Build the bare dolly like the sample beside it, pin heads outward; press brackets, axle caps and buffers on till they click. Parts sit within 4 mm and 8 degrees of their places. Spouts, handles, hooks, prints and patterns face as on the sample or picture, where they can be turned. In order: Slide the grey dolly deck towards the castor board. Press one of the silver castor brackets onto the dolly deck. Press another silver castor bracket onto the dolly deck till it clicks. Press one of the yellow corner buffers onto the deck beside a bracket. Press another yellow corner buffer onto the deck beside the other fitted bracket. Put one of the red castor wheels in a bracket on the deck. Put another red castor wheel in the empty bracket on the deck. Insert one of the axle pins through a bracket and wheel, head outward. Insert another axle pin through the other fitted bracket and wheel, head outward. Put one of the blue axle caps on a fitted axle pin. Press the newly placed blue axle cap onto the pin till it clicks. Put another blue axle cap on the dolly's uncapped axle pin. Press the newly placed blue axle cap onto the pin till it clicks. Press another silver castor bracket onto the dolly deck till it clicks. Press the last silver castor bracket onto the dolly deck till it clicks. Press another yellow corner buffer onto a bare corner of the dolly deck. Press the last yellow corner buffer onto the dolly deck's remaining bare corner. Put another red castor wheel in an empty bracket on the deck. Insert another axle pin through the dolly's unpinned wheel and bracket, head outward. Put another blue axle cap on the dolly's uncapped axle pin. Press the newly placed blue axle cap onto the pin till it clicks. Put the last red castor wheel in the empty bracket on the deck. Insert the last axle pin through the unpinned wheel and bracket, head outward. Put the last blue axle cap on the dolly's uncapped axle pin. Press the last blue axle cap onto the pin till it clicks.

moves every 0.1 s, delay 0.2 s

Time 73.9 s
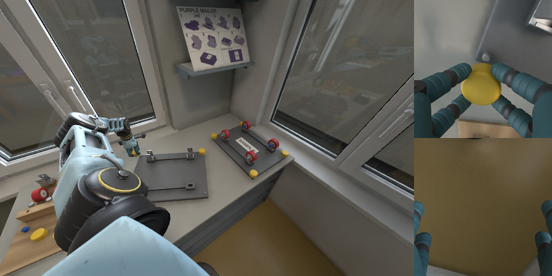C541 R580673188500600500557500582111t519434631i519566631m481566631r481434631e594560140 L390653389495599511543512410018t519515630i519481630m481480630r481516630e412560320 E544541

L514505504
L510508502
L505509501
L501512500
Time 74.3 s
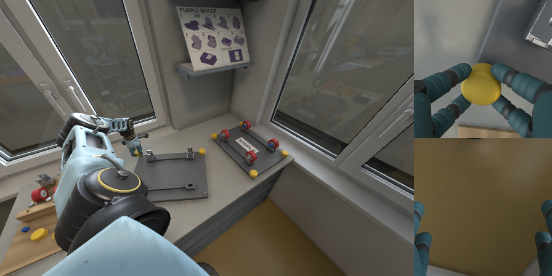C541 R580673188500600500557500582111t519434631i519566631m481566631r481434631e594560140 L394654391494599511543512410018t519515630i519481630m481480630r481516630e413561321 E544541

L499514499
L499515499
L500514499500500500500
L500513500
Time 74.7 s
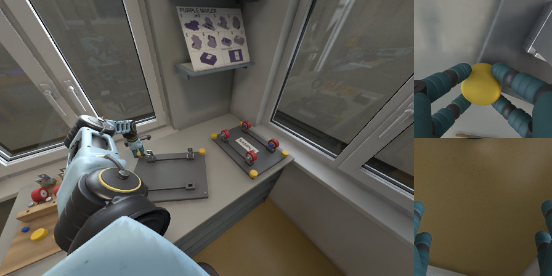C541 R580673188500600500557500582111t519434631i519566631m481566631r481434631e594560140 L395659391494599511543512410018t519515630i519481630m481480630r481516630e416565322 E544541

L500516500i501521492m501522491r501479490
L500518500t500487495i500522491r500479491
L500519500
L500518500t499487495i500523490m500524490r500478490
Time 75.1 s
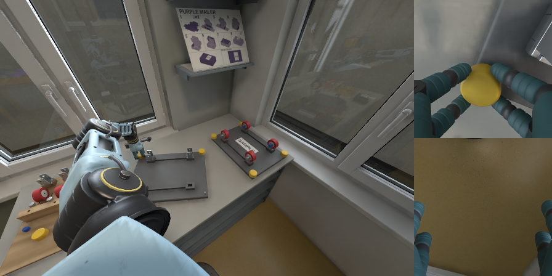C541 R579674189500600501557499582111t519434631i519566631m481566631r481434631e593561142 L394661393494599512543513411017t519514629i519481630m481480630r481516629e417569325 E544541

hold
L500515500t499486494i500525489m500525489r500476489
L500512500i500526489m500526489
L500506500t499485494i500526488m500527488r500475488
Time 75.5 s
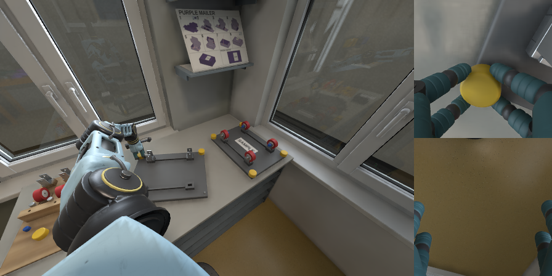C541 R579674190500600501557499582111t519434631i519566631m481566631r481434631e592561143 L393661393494599512543514411017t519514629i519481630m481480630r481516629e417569326 E544541

L500500500i500527488
L500497500
L500495499
L500495499
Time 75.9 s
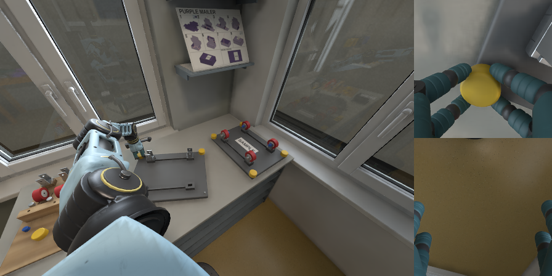C541 R579673189500600500557499582111t519434631i519566631m481566631r481434631e593561141 L394661392494599511543513410016t519514629i519481630m481480630r481516629e417567324 E544541

Li500525489m500526489
Lt499485493i500524489m500525489r500475488
hold
Lt500486494i500523490m500524490r500476489
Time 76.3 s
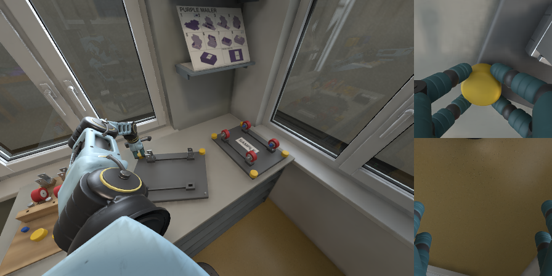C541 R580673188500600500557500582111t519434631i519566631m481566631r481434631e594560140 L395660391494599510543512410017t519514629i519482630m481480630r481516630e417566322 E544541

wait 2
L500497499t499493498i500512496m500512496r500488496
L500499499t499500500i500500499m500499500r500500499
Lt500502500i500498500m500498500r500502500
L500497499t500504500i500496500m500496500r500504500
L500493499t500512500i500490500m500490500r500510500
L501485499t499528500i500475500m500475500r500526500
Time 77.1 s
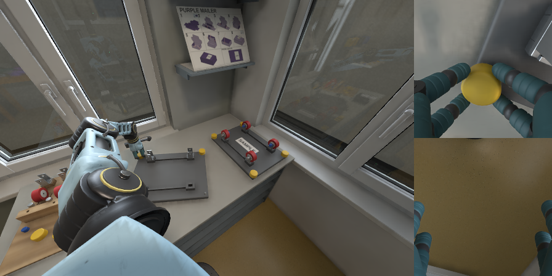C541 R580673188500600500557500582111t519434631i519566631m481566631r481434631e593560140 L395660391494599511543512410022t519517630i519479630m481478631r481519630e417566323 E544541

L503472499t499526500i500478500m500479500
L506458500500500499500t500514500i500486500m500488500r500515500
L512445501499500498500i500496500
L519438501499501497500
